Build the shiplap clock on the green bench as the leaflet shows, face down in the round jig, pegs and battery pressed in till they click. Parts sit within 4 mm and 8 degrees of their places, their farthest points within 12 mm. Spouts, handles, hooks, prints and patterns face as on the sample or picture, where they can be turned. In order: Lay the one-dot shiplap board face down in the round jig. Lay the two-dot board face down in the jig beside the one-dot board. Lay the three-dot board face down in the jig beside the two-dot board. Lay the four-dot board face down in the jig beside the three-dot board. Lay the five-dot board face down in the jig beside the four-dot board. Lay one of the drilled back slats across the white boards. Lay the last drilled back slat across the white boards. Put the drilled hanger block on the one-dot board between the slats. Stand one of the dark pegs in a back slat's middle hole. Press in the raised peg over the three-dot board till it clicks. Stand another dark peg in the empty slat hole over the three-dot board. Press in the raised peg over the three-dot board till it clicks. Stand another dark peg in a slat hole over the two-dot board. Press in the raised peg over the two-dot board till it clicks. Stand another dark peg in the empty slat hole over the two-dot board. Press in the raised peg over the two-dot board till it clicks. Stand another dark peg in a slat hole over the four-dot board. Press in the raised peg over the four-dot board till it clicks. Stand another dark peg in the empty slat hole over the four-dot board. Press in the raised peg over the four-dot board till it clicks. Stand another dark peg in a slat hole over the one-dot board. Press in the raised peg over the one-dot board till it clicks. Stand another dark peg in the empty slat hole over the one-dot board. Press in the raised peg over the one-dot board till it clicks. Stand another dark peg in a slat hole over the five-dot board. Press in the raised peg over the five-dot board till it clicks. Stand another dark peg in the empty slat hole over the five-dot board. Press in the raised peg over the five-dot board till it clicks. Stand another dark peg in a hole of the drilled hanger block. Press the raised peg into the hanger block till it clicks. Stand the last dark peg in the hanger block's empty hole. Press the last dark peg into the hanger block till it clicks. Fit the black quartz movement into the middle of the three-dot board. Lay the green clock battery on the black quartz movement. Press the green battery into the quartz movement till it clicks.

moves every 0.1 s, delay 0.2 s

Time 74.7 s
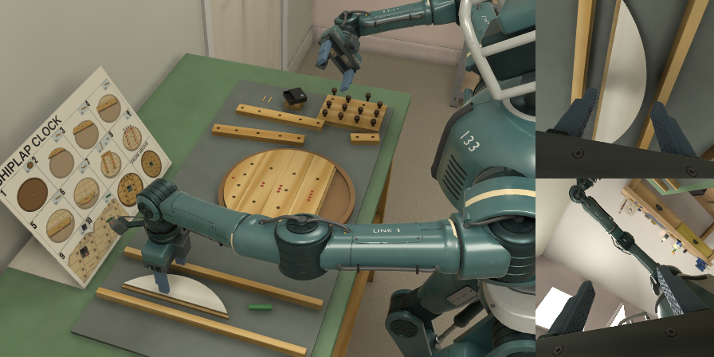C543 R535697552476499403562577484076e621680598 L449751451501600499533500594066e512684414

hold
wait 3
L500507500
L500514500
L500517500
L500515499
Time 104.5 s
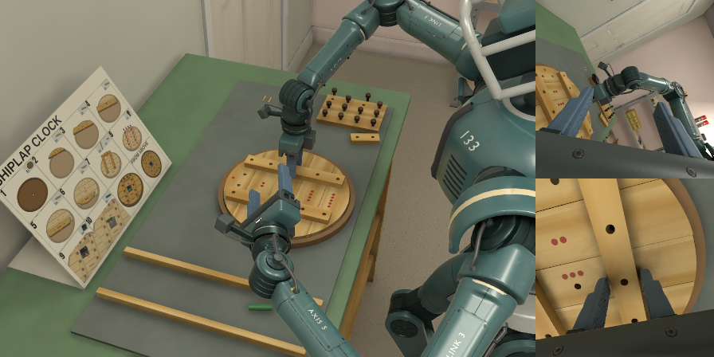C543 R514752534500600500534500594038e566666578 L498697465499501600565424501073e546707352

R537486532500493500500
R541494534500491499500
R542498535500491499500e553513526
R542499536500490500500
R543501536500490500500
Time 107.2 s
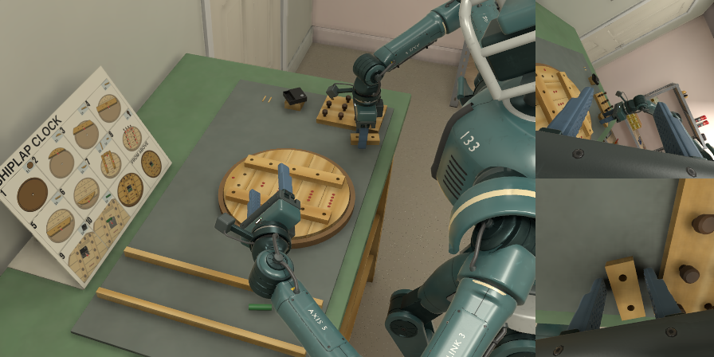C543 R559761572500600500503500600046e623678598 L498697465499501600565424501073e546708352

R500500500500500500460
R500500500500500500466
hold
hold
hold
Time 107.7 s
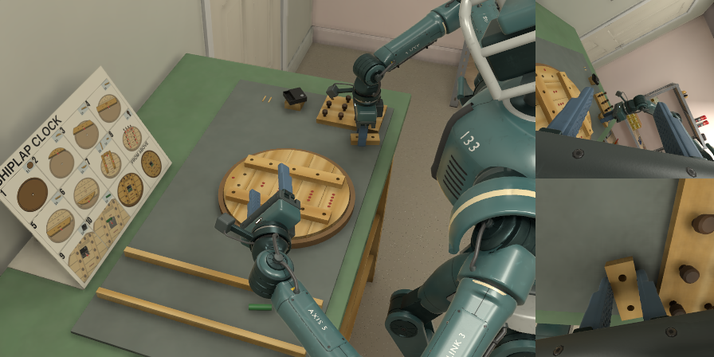C543 R558761572500600500503500600028e623678598 L498697465499501600565424501073e546708352

hold
R500490500
R499478499
R491468495500499500500
R482463489500496500500
R469471482500489500500
R459482476500482500500e449488498
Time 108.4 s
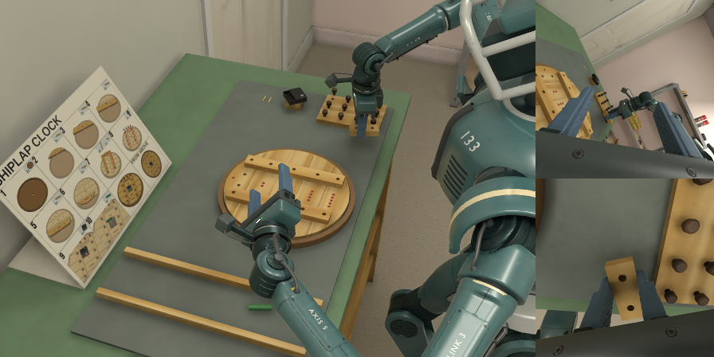C543 R556751570500600500501500600028e624677598 L499697465499501600565424501073e546708352

R453492473500478500500e442489494
R453498472499476500500e442491489
R453499472499475500500e445490485
R453499472500474501500
R454500473500475501500
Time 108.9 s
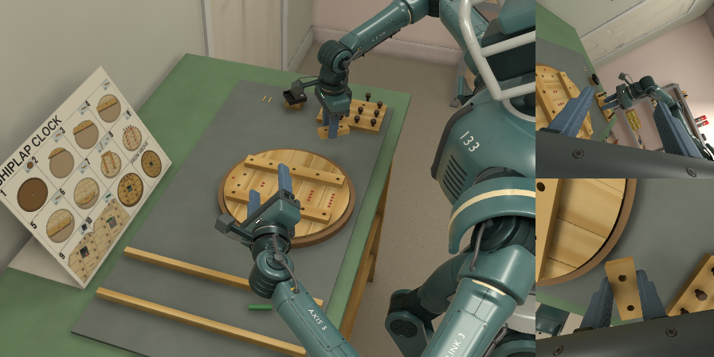C543 R534744557501600500466501594028e599671595 L498697465499501600565424501073e546708352

R453500473500475501500
R453500473500475500500
R453500473500474500500
R454500473500475501500
R454500473500476501500
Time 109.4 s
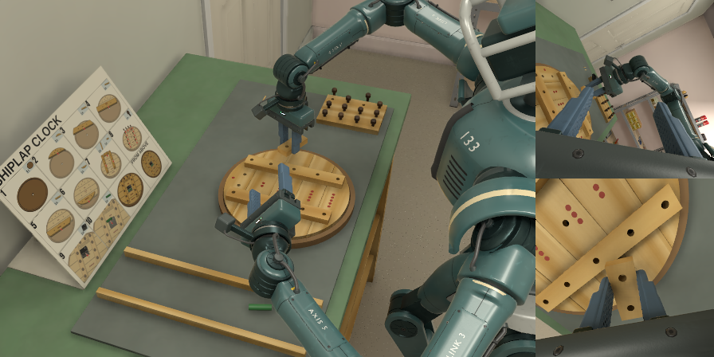C543 R509744542501600500427501568028e572670583 L498697465499501600565424501073e546708352

R454502474500478501500
R456505475500482500500
R467511482500490500500
R480514489501496501500
R491511497
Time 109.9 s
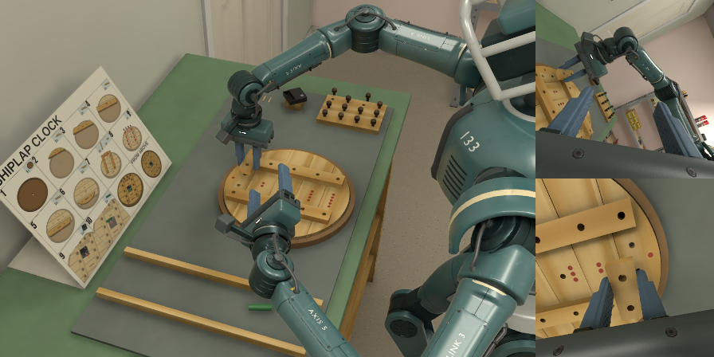C543 R485746528501600499406501535028e552674563 L498697465499501600565424501073e546708352

hold
hold
hold
R500504501
R500509501
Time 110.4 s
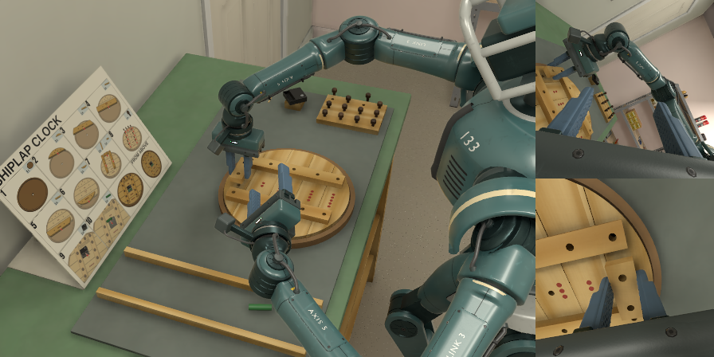C543 R481749526500600500406500533028e548678556 L498697465499501600565424501073e546708352

R500512501
R500511501499501500500
R500510500
R500507500500500500500
hold
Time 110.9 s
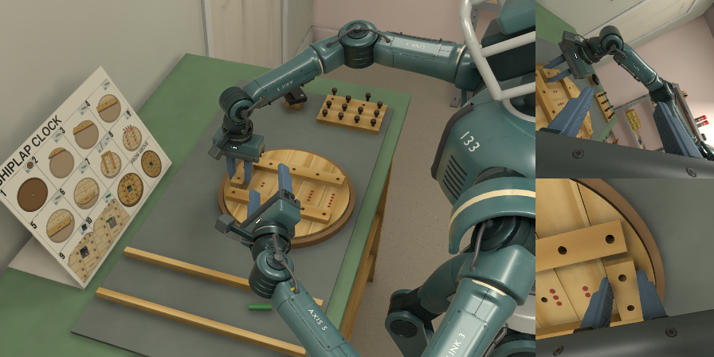C543 R481754527500600499406500534028e548680556 L498697465499501600565424501073e546708352

R500501500
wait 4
R500501500
hold
hold
R500501500500500500510
R500501500500500500508
hold
hold
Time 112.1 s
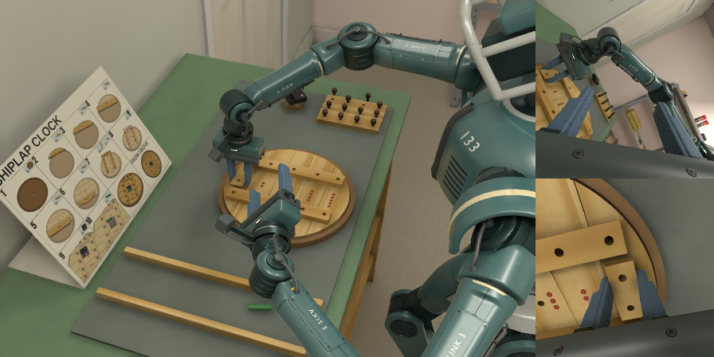C543 R481755527500600500406500534029e548681556 L498697465499501600565424501073e546708352

hold
hold
R500488500
R502476501
R514468509
R529470519500500499494
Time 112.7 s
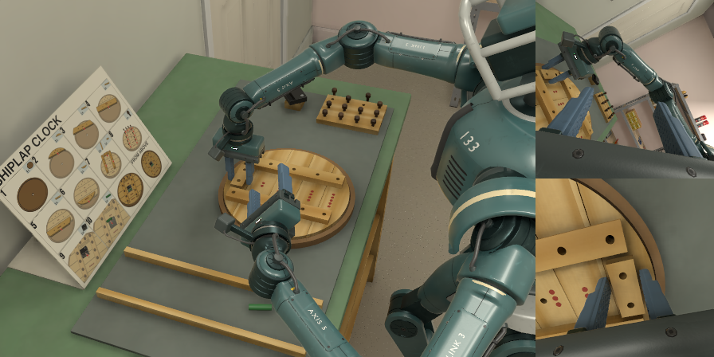C543 R481752527500600499406500534036e548680556 L498697465499501600565424501073e546708352

R541478528e532477543
R548490532
R552497534
R551500533
R551500534
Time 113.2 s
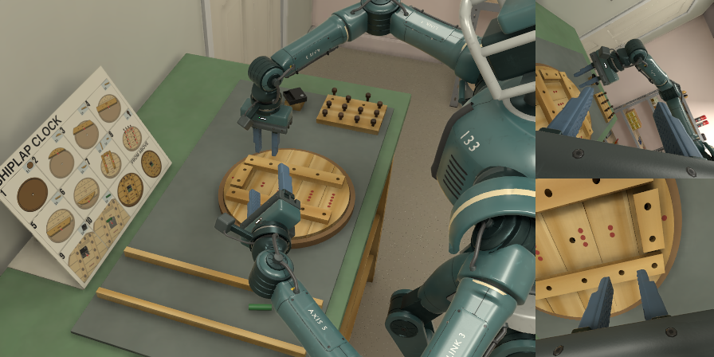C543 R500741539500600500406500534030e561670574 L498697465499501600565424501073e546707352

R552501534500500500500
R552501534
R552501534
R551500534
R551500534
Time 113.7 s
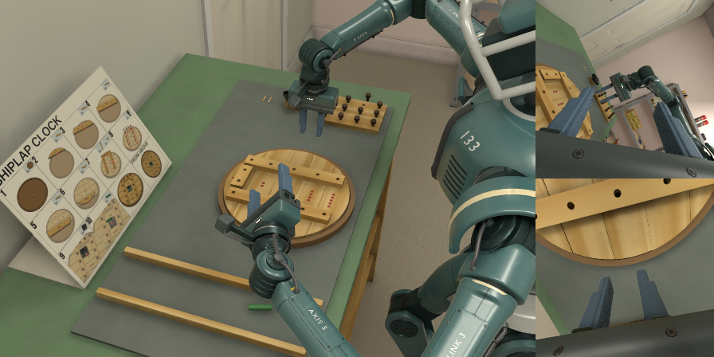C543 R527741557499600499406499534030e589670592 L498697465499501600565424501073e546708352

R552501534
R551503533500500499500
R550507533
R548512532
R535522523
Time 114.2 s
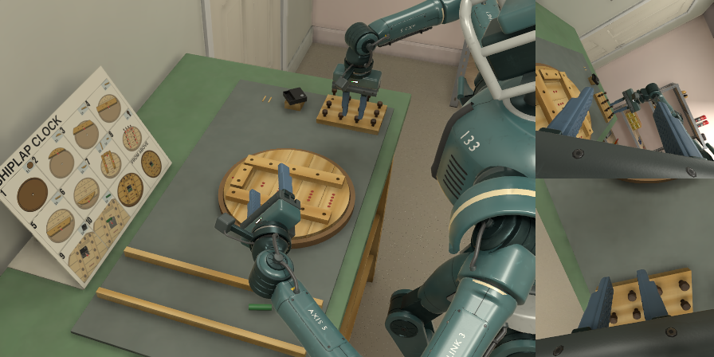C543 R555742575499600499406500534030e623676598 L498697465499501600565424501073e546708352

R521529513
R509528506
R503521502
R500511500
hold
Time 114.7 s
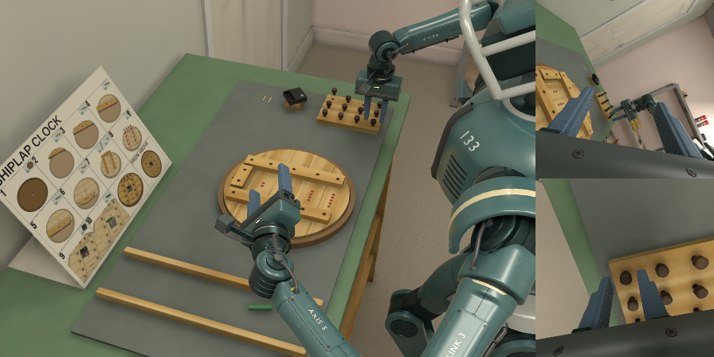C543 R568754583500600499406500534030e640681594 L498697465499501600565424501073e546708352

hold
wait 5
R500500500500500500470
hold
hold
hold
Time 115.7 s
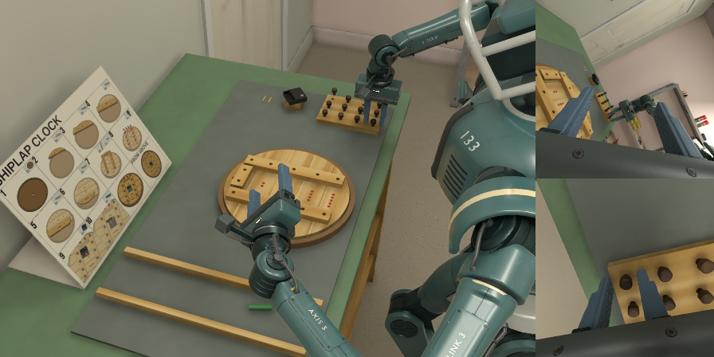C543 R568756583500600499406500534027e640680595 L498697465499501600565424501073e546708352

hold
hold
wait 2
R500488500e503503498 L500500491
R499476498e505506497 L501500480
R493465492e498503500 L501500469
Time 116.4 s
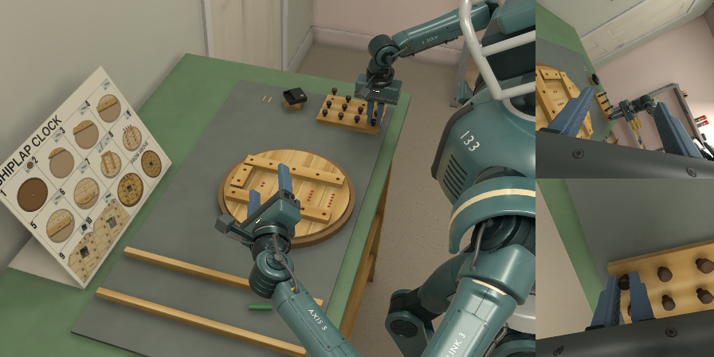C543 R568756583500600499406500534013e640680595 L498697465499501600565424501073e546708352

R486462483 L501500465
R474471470 L500501468
R466484459 L500501476
R461493453 L500500486
R461498453
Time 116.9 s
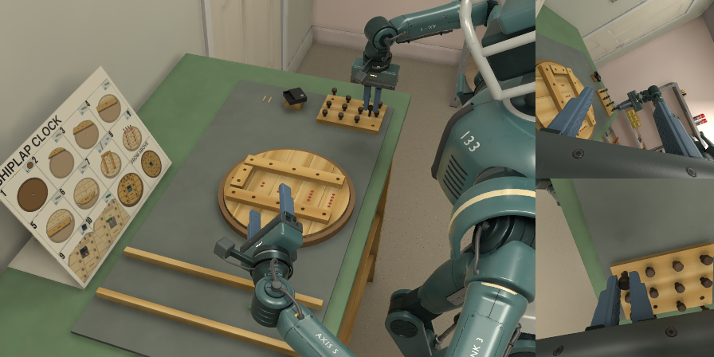C543 R560739574500600500406500534013e628677597 L499697449499501600565424501073e556702343

R461500453 L500500500
R461500453
R461500452e438487484
R462500452e439489478
R462500453e443490473
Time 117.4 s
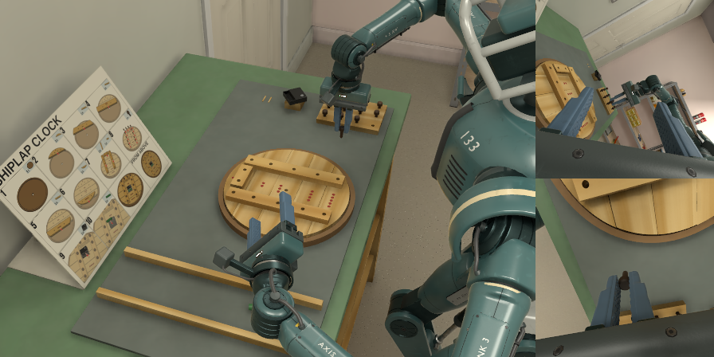C543 R541738551501600500406501534013e600671596 L499697447499501600565424501073e556701343

R461500453
R461500453
R461500452
R463500454
R465501458
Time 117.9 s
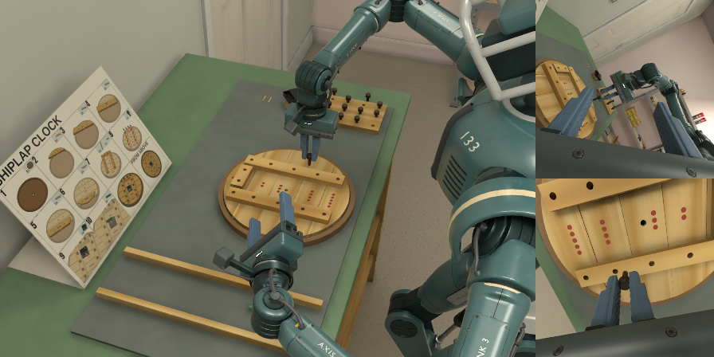C543 R520738526501600500406501534013e569667580 L499697447499501600565424501073e556701343

R472503467
R481506478
R491504490
R497501497
R500500500
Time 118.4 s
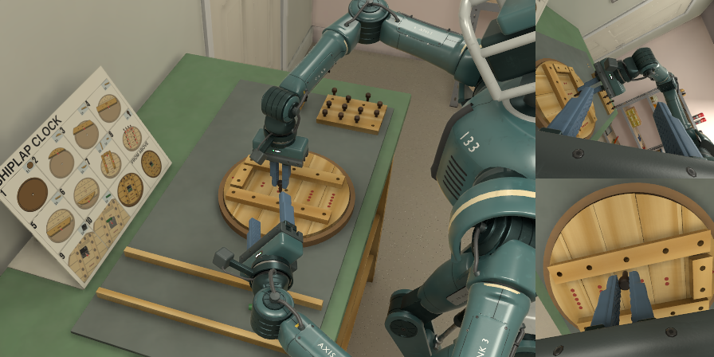C543 R504740506501600500406501534013e552669562 L499697447499501600565424501073e556701343

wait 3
R500500501
L500501499
R500500501
hold
hold
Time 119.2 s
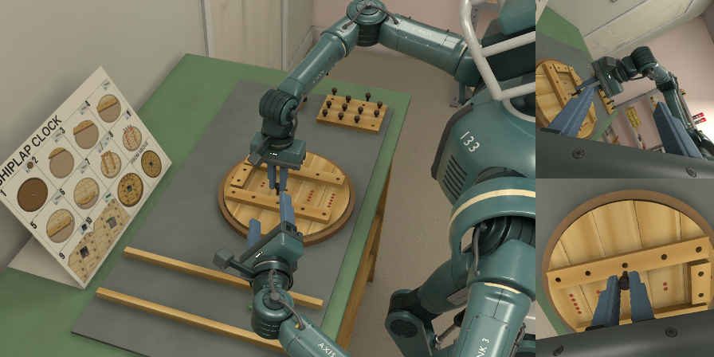C543 R504740505500600500406500534013e552669561 L499697447499501600565424501073e556701343

hold
R501507500
R501514499
R500518499
R499516500
R500514500
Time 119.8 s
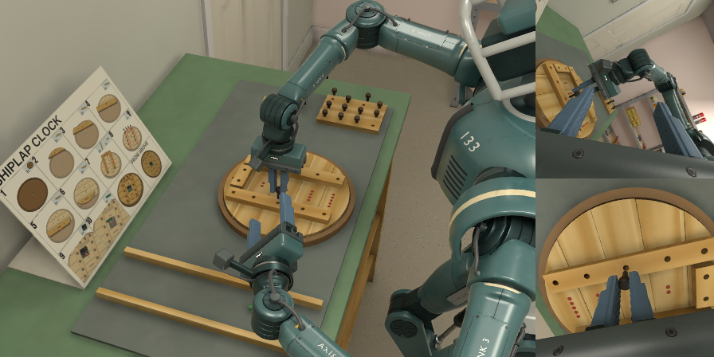C543 R504744505500600500406500534013e552671561 L499697447499501600565424501073e556701343

R501511500
R500509500e498501497
R500511500500500500513 Le500497499
hold
hold
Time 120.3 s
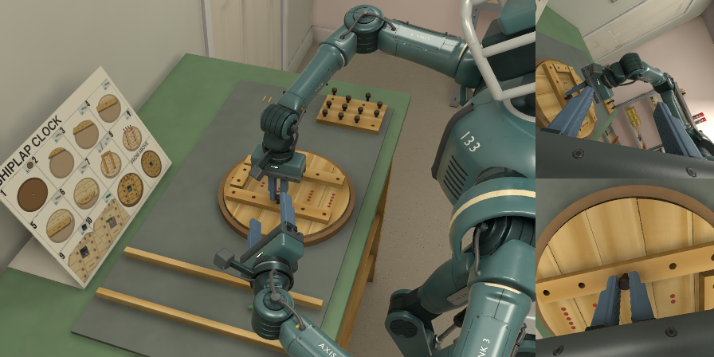C543 R504749505500600500406500534013e551673560 L499697447499501600565424501073e556701343

hold
R500498500
R500491501
R500485501
R500486501
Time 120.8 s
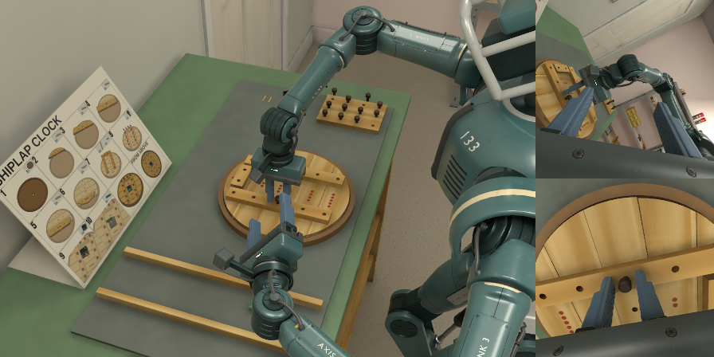C543 R504751505500600500406500534026e551674560 L499697447499501600565424501073e556700343

R500492501
R500497501500500499500
R500499500
hold
R500500500500500500475
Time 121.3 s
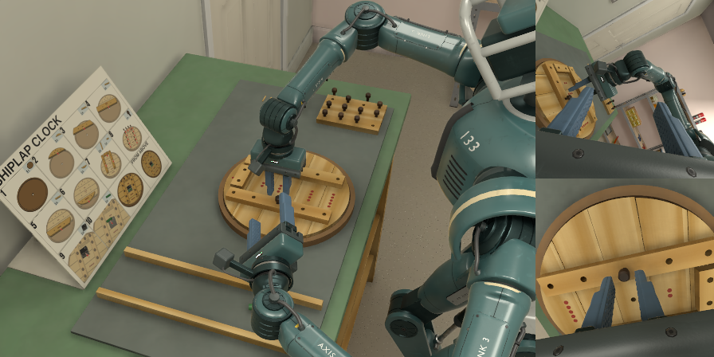C543 R504746506501600500406501534026e551671561 L499697447499501600565424501073e556700343

hold
hold
hold
hold
hold
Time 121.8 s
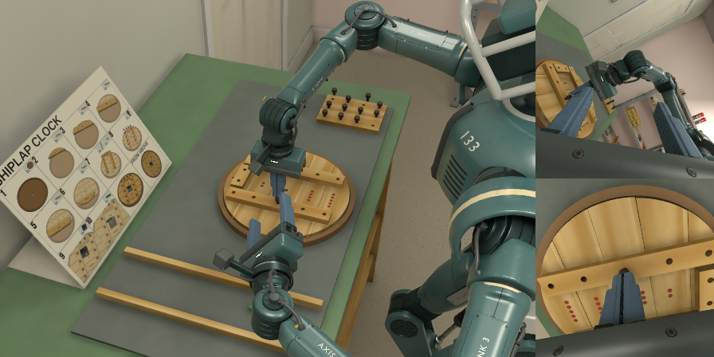C543 R504746506501600500406501534000e551671561 L499697447499501600565424501073e556700343

R500501500
R500505500
R500510500
R500513500
R501514500
R501519500
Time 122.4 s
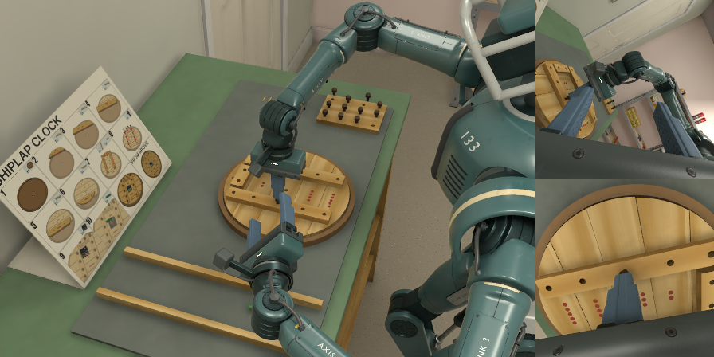C543 R504748506500600500406500534000e551673560 L499697447499501600565424501073e556700343

R502523500
hold
hold
hold
R502505500
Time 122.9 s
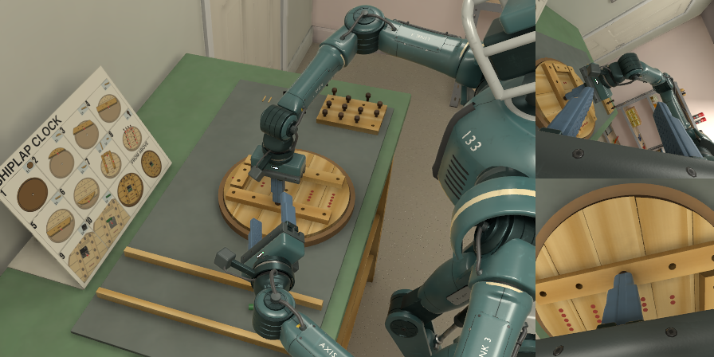C543 R504750506500600500406500534000e551674560 L499697446499501600565424501073e556700343

R503494502
R511483513
R521474527500500500530
R530481538
R533490544
R535497546
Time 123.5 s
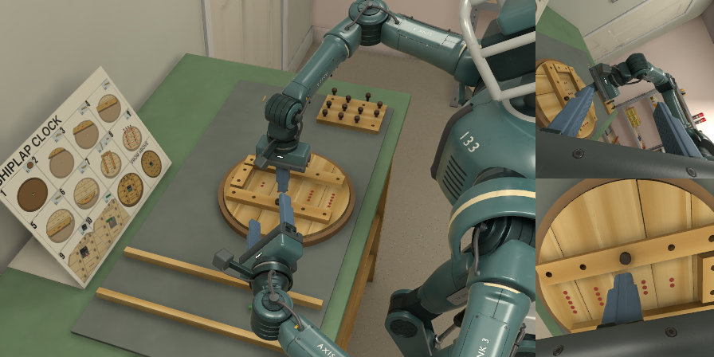C543 R508744511501600500406501534000e555670566 L499697446499500600565424501073e556701343

R535499546500500500500e545496536
R536500547
R535500547
R535501546
R536501547
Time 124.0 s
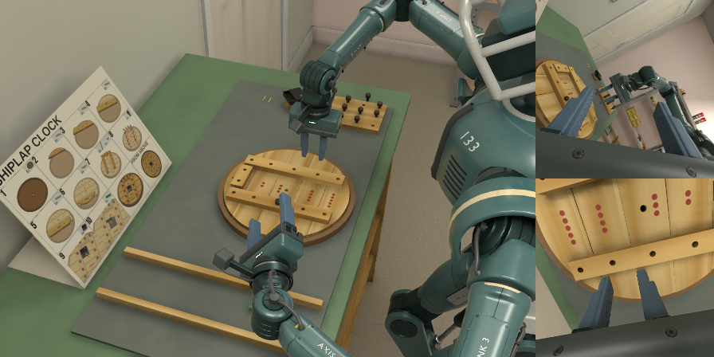C543 R527741535500600499406500534030e579668587 L499697446499501600565424501073e556701343

R535500546
R535500547
R535500546
R535501546
R535501547
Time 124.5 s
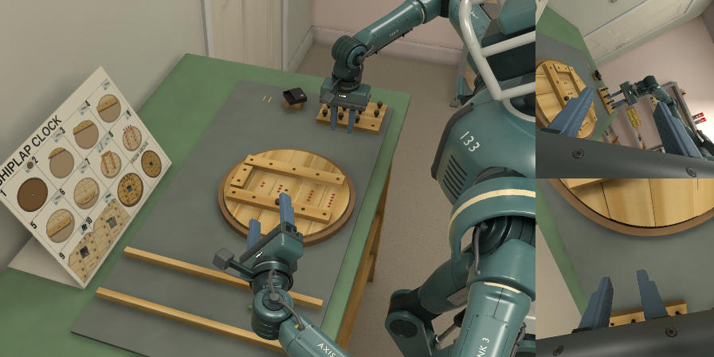C543 R547741562500600499406500534030e616675598 L499697447499501600565424501073e556701343

R534502546
R535507546
R533514543e538513488
R524523531e523509492
R513529517e509505496
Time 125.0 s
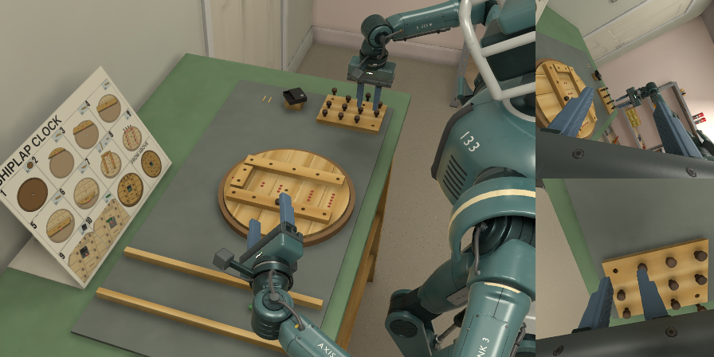C543 R564743584500600499406500534030e638680595 L499697446499501600565424501073e556701343

R506528507
R501519502
R500511500
hold
hold
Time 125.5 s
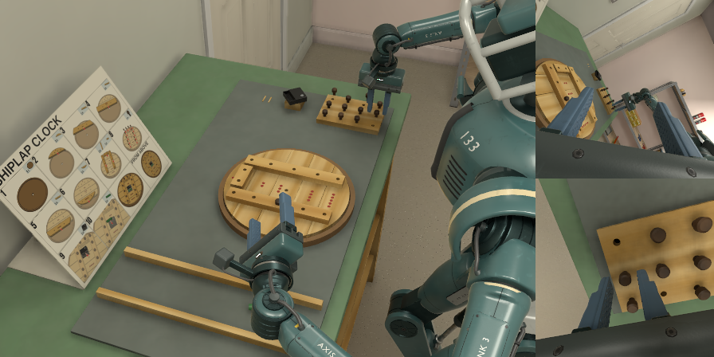C543 R571755593500600499406500534030e644683593 L499697447499501600565424501073e556701343

hold
hold
hold
R500500499
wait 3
R500500500500499500470
hold
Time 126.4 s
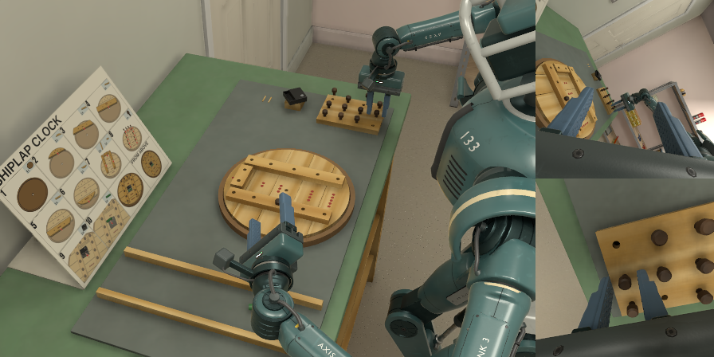C543 R571756593500600499406500534030e644683593 L499697447499501600565424501073e556701343

R500500500500500500500
hold
hold
hold
hold
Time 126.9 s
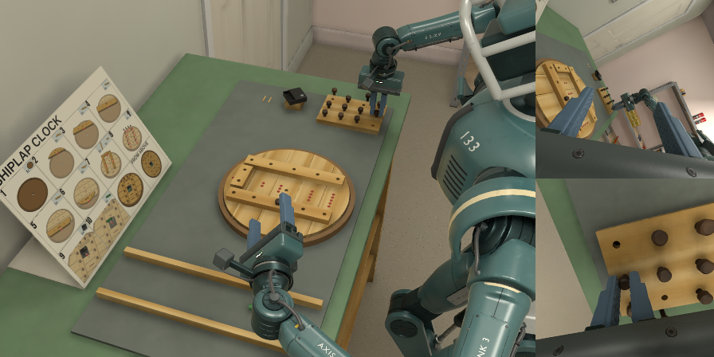C543 R571756593500600499406500533013e644683593 L499697447499501600565424501073e556701343

hold
R500490500
R499478499
R494467494
R488462488
R476469476
R466481465
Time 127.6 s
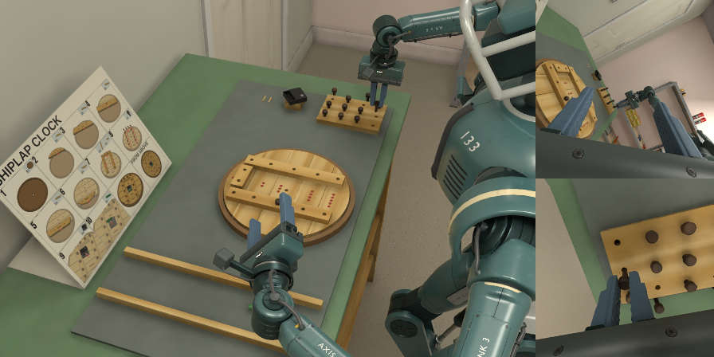C543 R569746592499600499406500533012e645683593 L499697447499501600565424501073e556701343

R460491458
R459497457
R460500458e444483503
R459500457e440482498
R459500458e441482493
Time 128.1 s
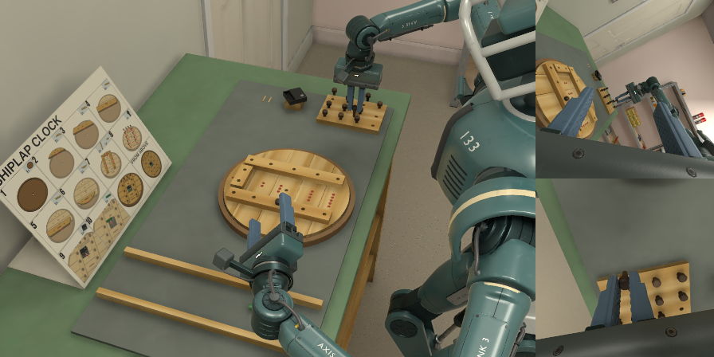C543 R551738572501600499406501533012e624676598 L499697447499501600565424501073e556701343

R460500458e442486488
R459500458e444490484
R460500458
R461501458
R463501462
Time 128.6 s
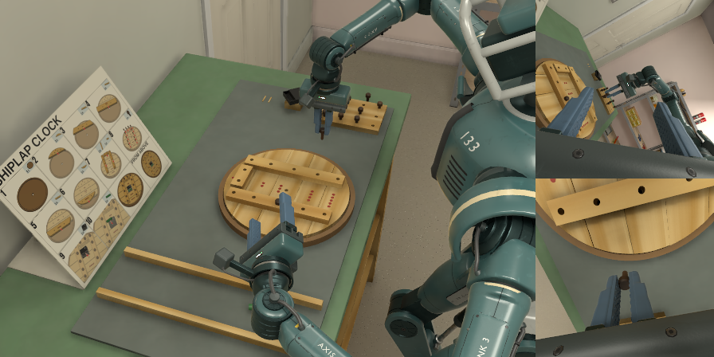C543 R529738550501600500406501534012e592668593 L499697447499501600565424501073e556701343

R472504471
R481506480
R491504490
hold
R500500500
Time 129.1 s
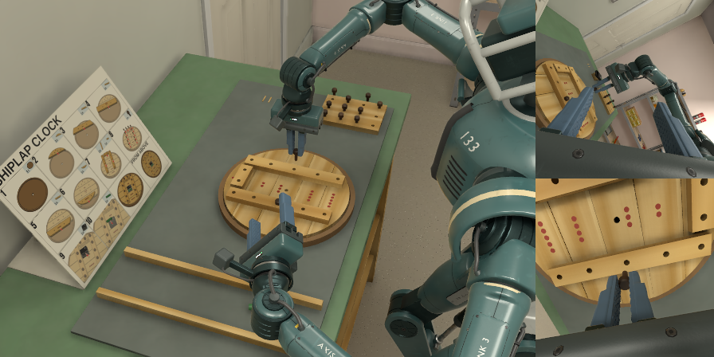C543 R514740534501600500406501534012e571668582 L499697447499501600565424501073e556701343

hold
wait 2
R500507501
R500513502
R500517501
R500517501
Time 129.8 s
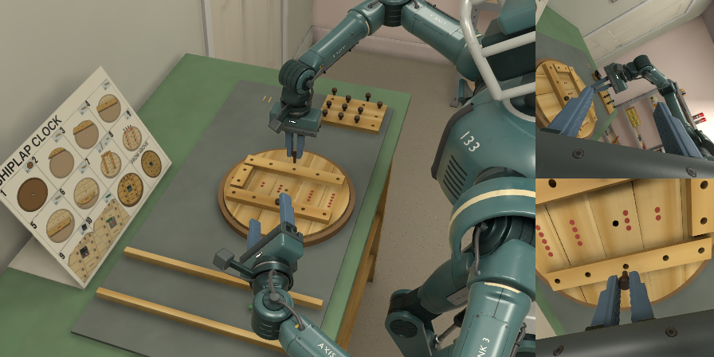C543 R514742534500600499406501534012e570669581 L499697446499501600565424501073e556701343

R500514500
R500511500
R500509500
R500510500500499500514
R500510501
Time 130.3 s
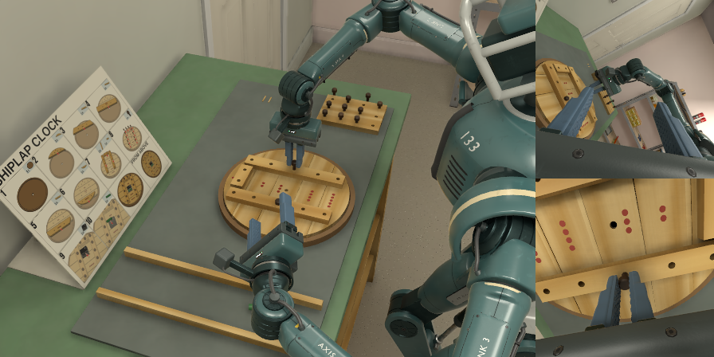C543 R514748534500600500406500534012e569672581 L499697446499501600565424501073e556701343

R500506500
hold
R501498500
R500491501
R500484501e501490500
